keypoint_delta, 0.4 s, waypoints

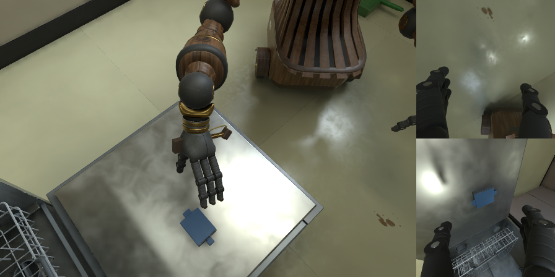R -46 648 216, -5 82 -58, 58 -44 -68, 126, tips 0 -74 146, 23 74 147, 0 74 147, -23 74 147. L 633 728 404, 0 100 0, -100 0 6, 126, tips 0 76 145, 23 -74 147, 0 -74 147, -23 -74 147. Camera 816, -2 89 46, 100 2 0

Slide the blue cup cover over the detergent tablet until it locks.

R500491507502499499497503504t500498499 L500500500
